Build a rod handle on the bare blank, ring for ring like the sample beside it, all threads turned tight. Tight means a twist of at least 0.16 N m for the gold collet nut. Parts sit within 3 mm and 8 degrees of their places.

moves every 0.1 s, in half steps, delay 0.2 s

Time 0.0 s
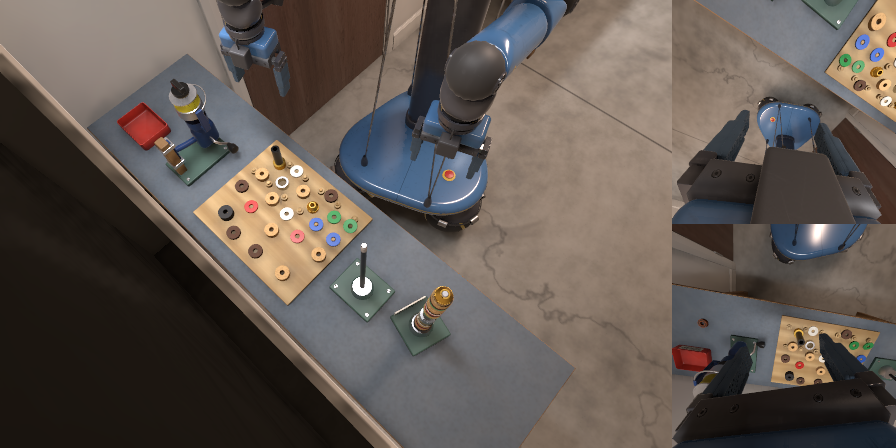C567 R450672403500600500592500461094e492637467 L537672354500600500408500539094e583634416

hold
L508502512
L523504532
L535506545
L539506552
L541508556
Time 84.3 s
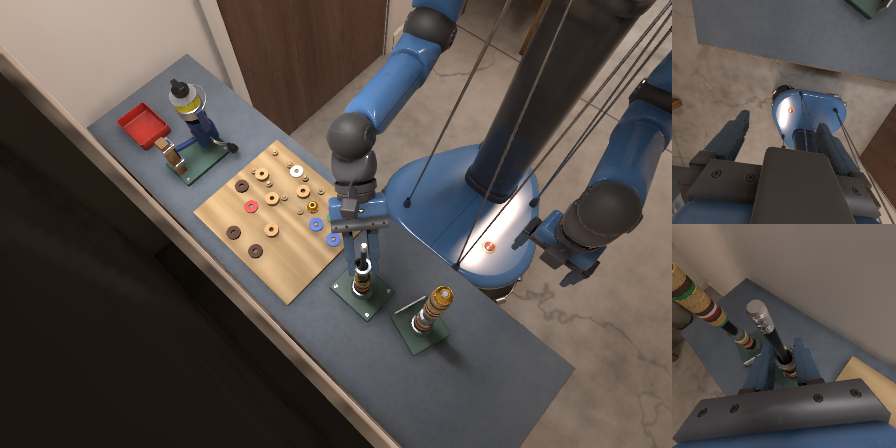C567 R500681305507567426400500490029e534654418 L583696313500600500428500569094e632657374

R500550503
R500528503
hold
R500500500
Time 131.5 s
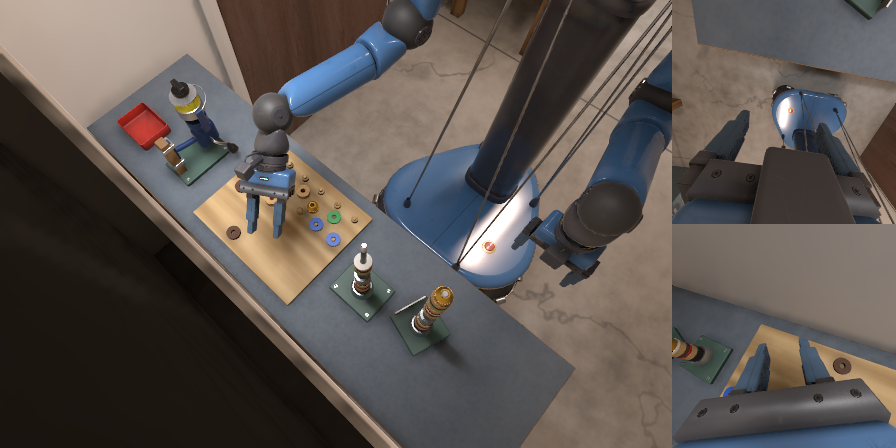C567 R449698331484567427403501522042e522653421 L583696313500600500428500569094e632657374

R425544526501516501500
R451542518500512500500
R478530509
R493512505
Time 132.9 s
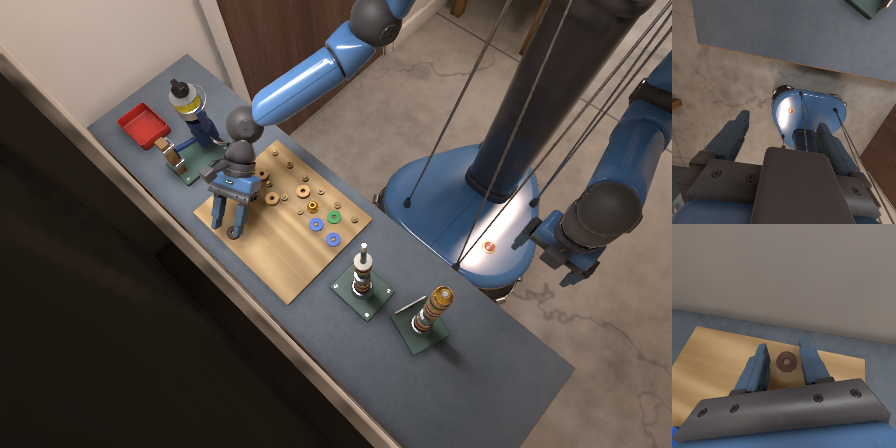C567 R427713338473567431407500537042e508646417 L583696313500600500428500569094e632657374

R501528499
R500522500
R500512500
hold
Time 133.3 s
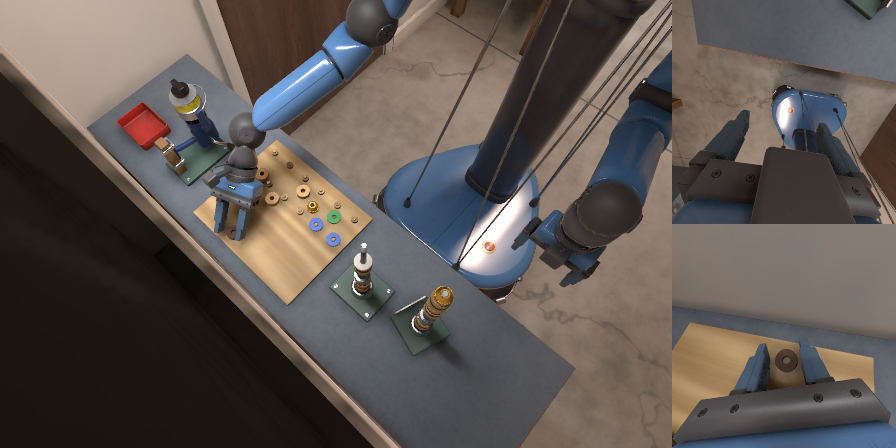C567 R427717338473567431407500537042e506645415 L583696313500600500428500569094e632657374

hold
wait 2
R499500501500500500485
hold
hold
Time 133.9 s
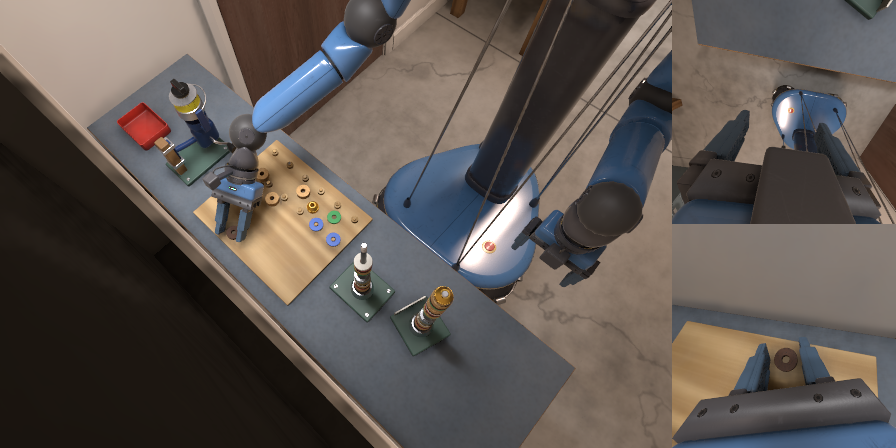C567 R427718338473567431407500537042e505644415 L583696313500600500428500569094e632657374

hold
hold
hold
R501498499
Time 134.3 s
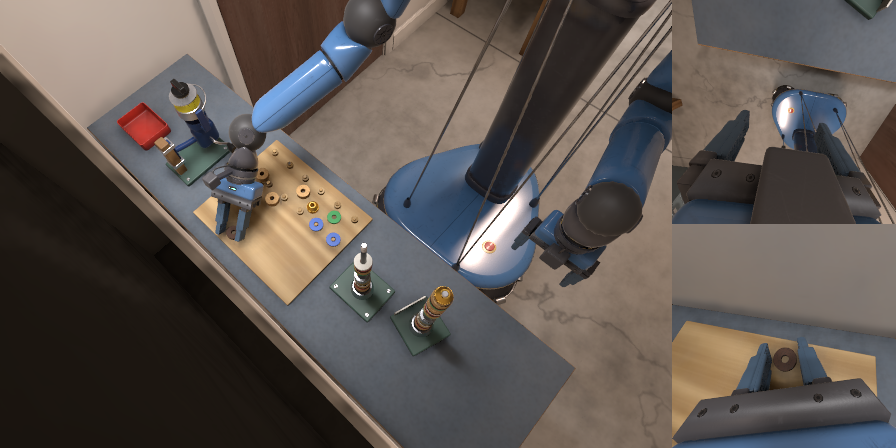C567 R427718338473567431407500537031e505644415 L583696313500600500428500569094e632657374

R501488499
R503474500
R511460497500498500500
R522446491500496500500
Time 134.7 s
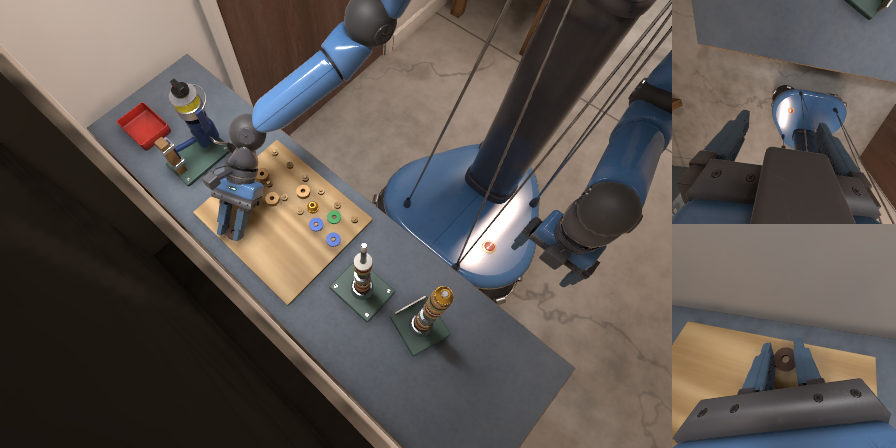C567 R427717338473567431407500537029e506645415 L583696313500600500428500569094e632657374

R544436481500490500500
R565430470500486500500
R572430466500484500500
R573430464500484500500
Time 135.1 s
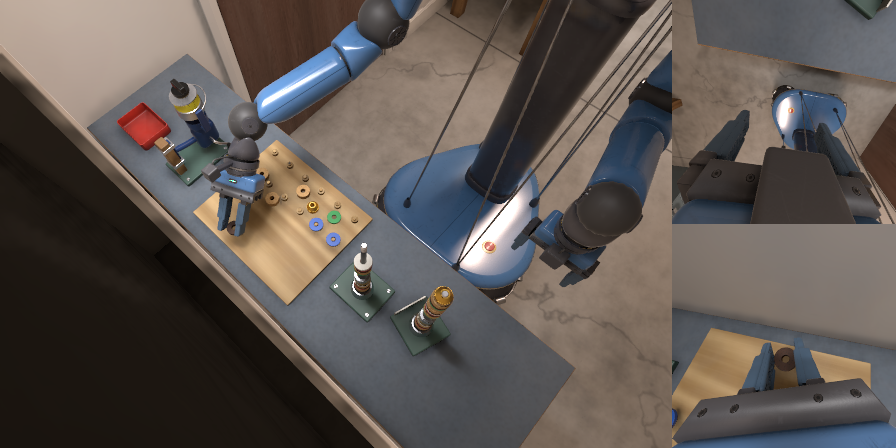C567 R432706336475567430406500533029e513649418 L583696313500600500428500569094e632657374

R572430466499484499500
R574430467499484499500
R574428467500484500500
R572430466500484500500
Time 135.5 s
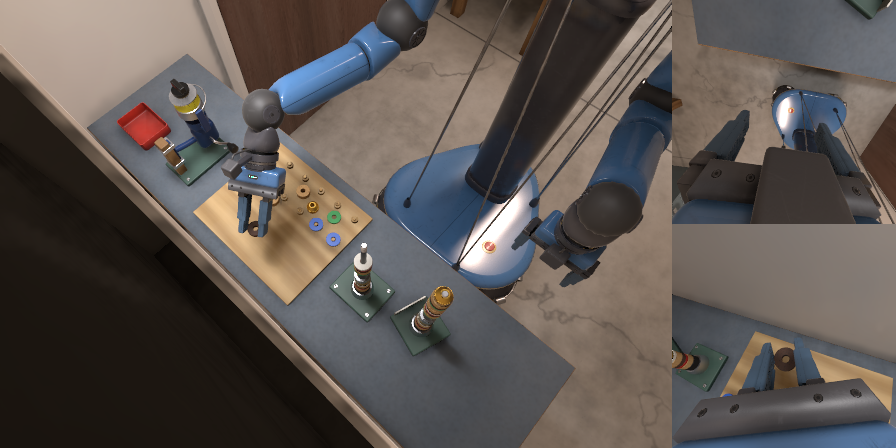C567 R448691328483567428403500522029e521652420 L583696313500600500428500569094e632657374

R572430466499484499500
R574430467499484499500
R574430467500482500500
R572430466500482500500
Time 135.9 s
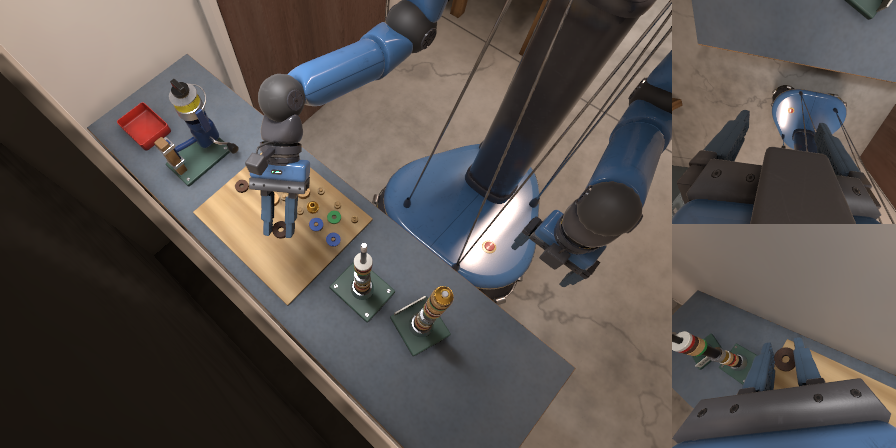C567 R464675321492567426401500511029e525653419 L583696313500600500428500569094e632657374

R572428466499484499500
R574430467499486499500
R576440467500486500500
R576452464500488500500
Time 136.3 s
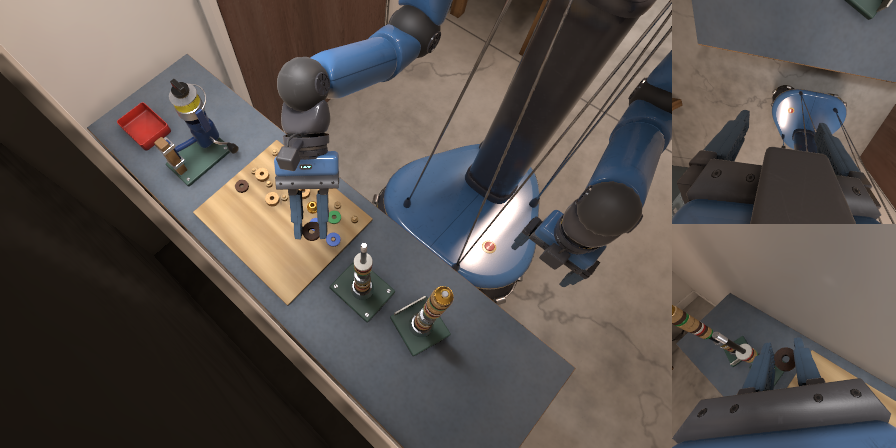C567 R481659314501567426400500499029e526652414 L583696313500600500428500569094e632657374

R565476470499492499500
R549500479
R526506489
hold
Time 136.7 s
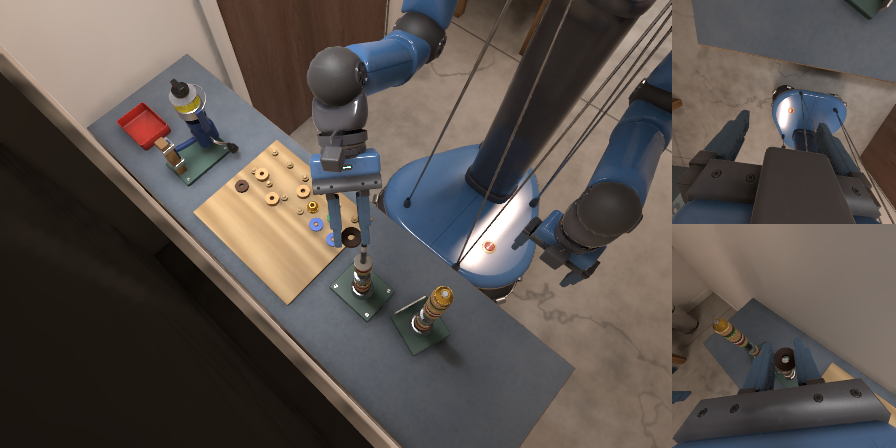C567 R497649306507567426400500490029e528651409 L583696313500600500428500569094e632657374

hold
hold
hold
hold
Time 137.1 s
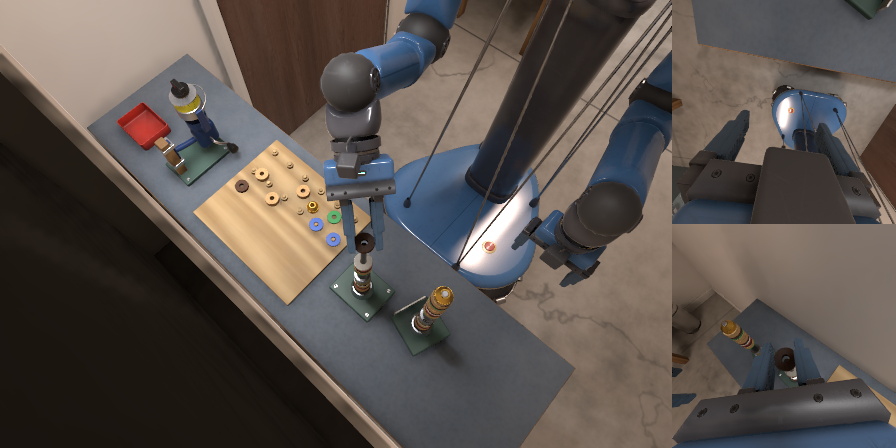C567 R500650305508566426401500490029e529651409 L583696313500600500428500569094e632657374

hold
R500504500
R499510501
R499520501
R500536500
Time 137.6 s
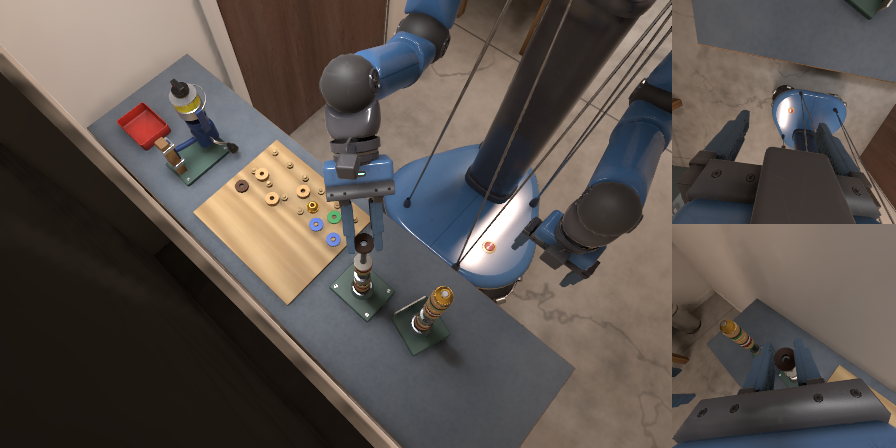C567 R500651305508566426401501490029e529651409 L583696313500600500428500569094e632657374

R500566500
R500582500
R499576501
R499554501
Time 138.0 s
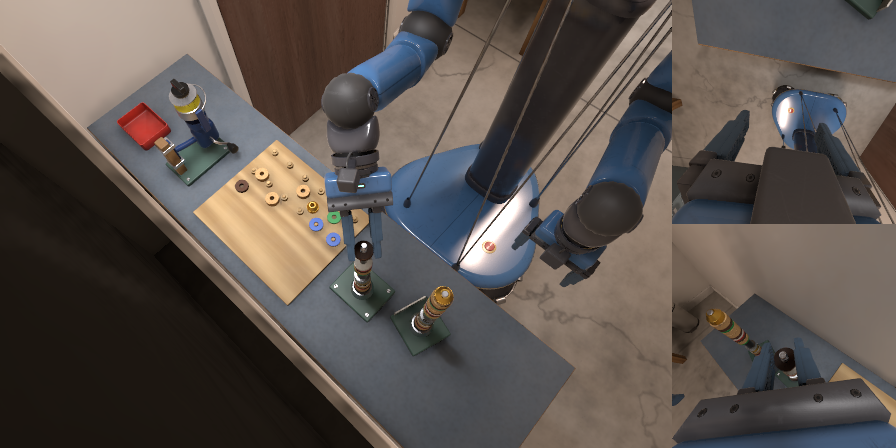C567 R500662305508567426401501490029e531652412 L583696313500600500428500569094e632657374

R500528500
hold
hold
hold
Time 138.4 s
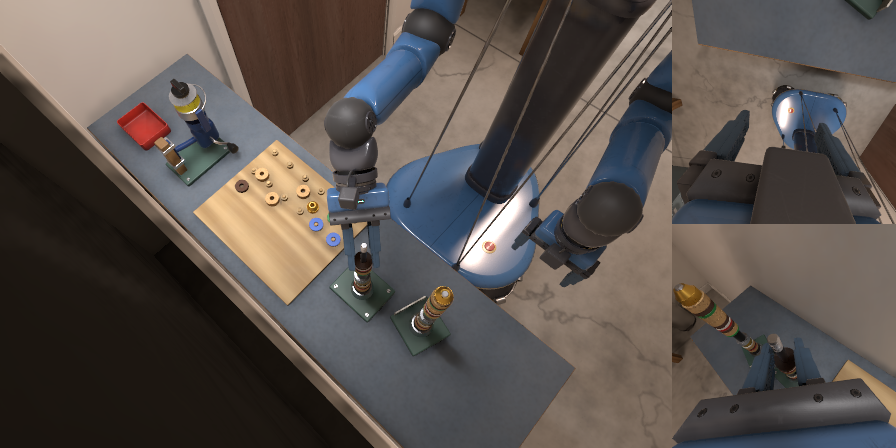C567 R500672305508566426401501490029e533654416 L583696313500600500428500569094e632657374

hold
R500498500500500500513
hold
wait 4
R499500516
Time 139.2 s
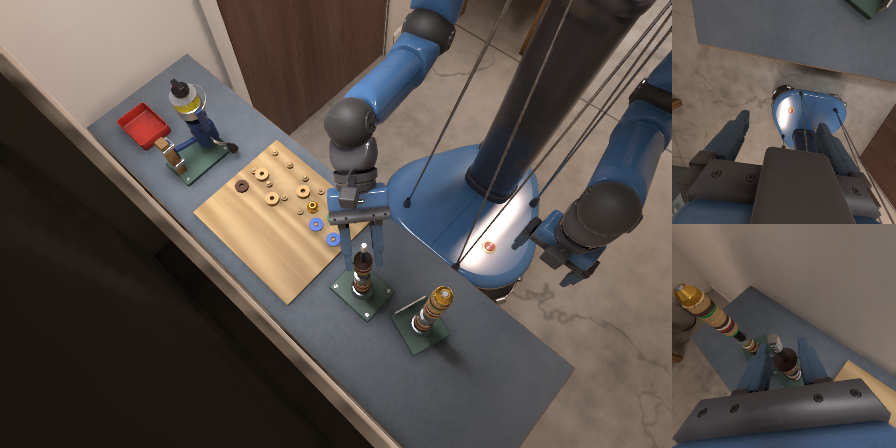C567 R500671305508566426401501490042e533654416 L583696313500600500428500569094e632657374

R495498541
R484506564
R472522578
R462540580
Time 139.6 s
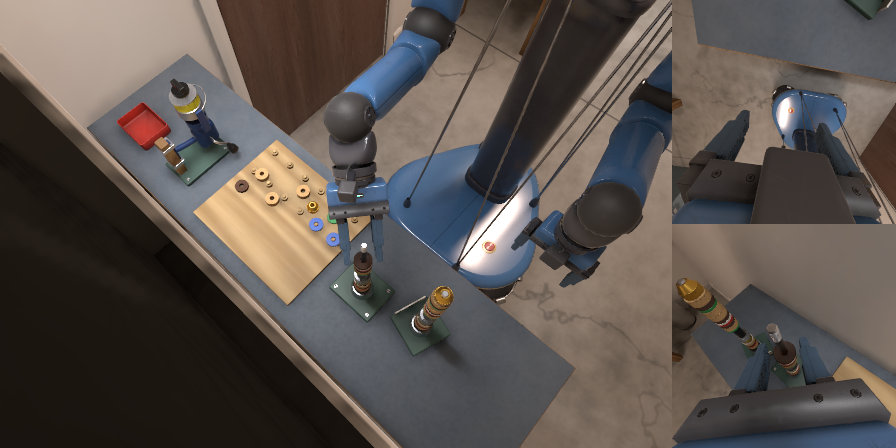C567 R499671309508566426401501490042e534655419 L583696313500600500428500569094e632657374

R455550576
R454556571501500501500
R452556570
R452556570
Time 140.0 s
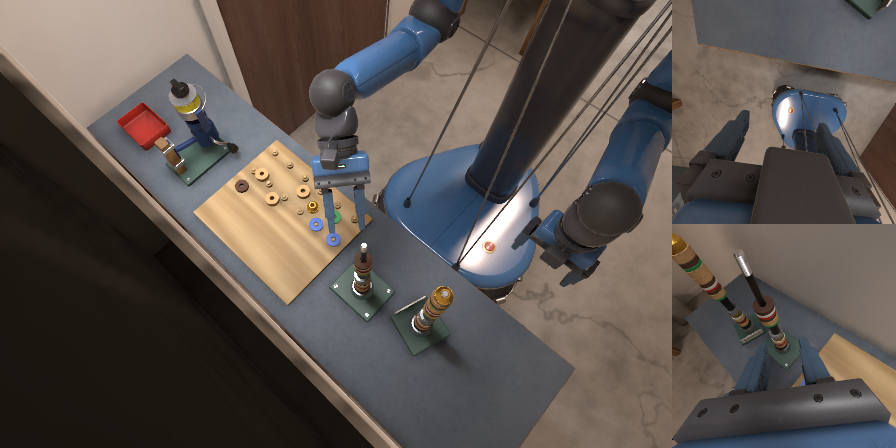C567 R492679326508566426401501490042e538657429 L583696314500600500428500569094e632657374

R452556570
R454556571
R454556571
R452556570
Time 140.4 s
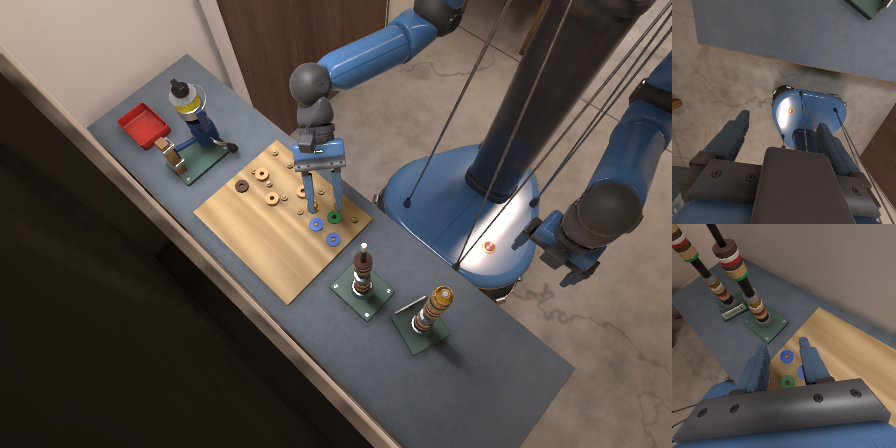C567 R481692342508567426401500490042e540657434 L583696313500600500428500569094e632657374

R452556570
R460552558
R476546538
R488532519
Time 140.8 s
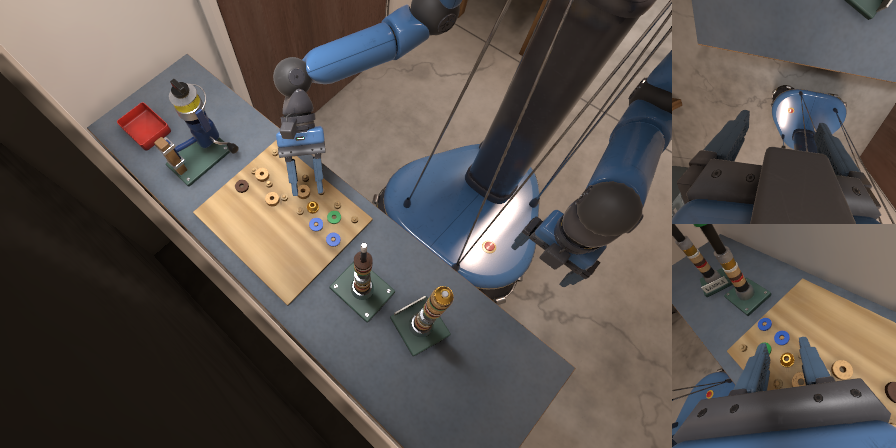C567 R470704358508566426401500490042e538657435 L583696313500600500428500569094e632657374

R495514506
hold
hold
hold
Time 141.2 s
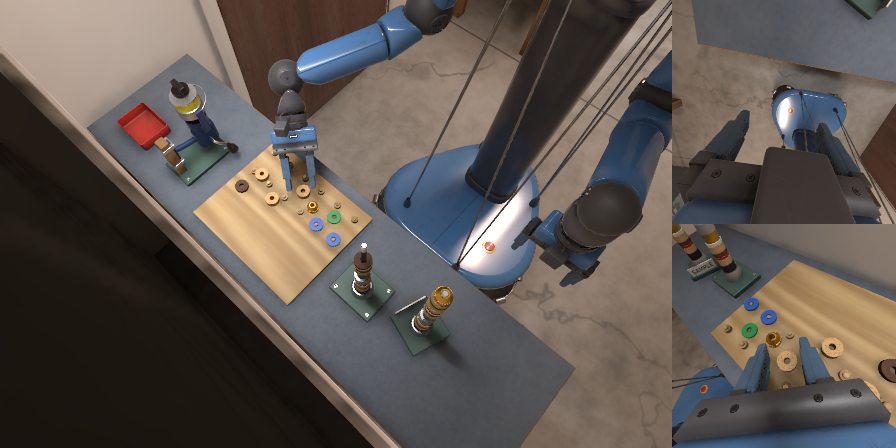C567 R467711363508567426401500490042e536657435 L583696313500600500428500569094e632657374

hold
hold
hold
R501514499
R501530499
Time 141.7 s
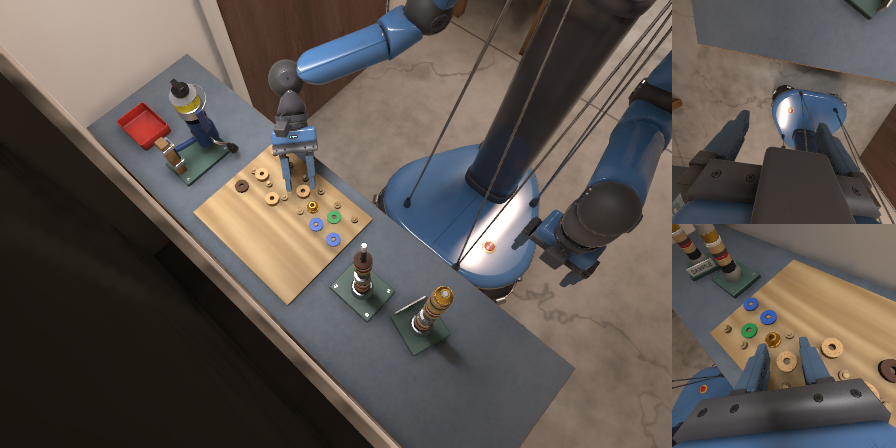C567 R467711363508567426401500490042e536657435 L583696313500600500428500569094e632657374

R501532499
R500526500
R501514501
hold
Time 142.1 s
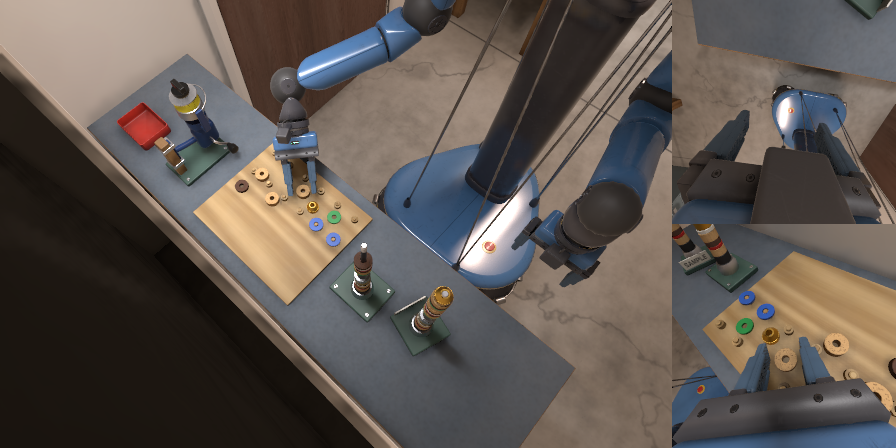C567 R467717363508567426401500490042e535657434 L583696313500600500428500569094e632657374

hold
R500500500
hold
hold
hold
